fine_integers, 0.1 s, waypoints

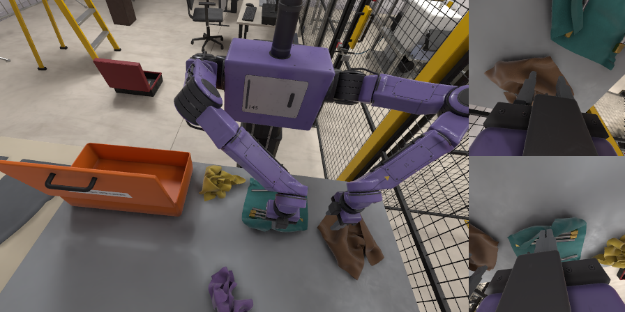R 453 70 947, -1 0 -100, -1 -100 0, 1. L 404 273 941, 0 0 -100, -99 -17 0, 43. Base. Camera 748 -62 1657, -62 -5 -78, -14 99 4
45314,7045,94704,31407,-101,-93,145,40424,27318,94098,24023,-20206,-30,4256,0,0,0

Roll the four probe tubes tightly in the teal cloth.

45779,7124,94481,31368,-112,46,378,40425,27322,94090,24130,-20097,-19,4256,4,0,-12
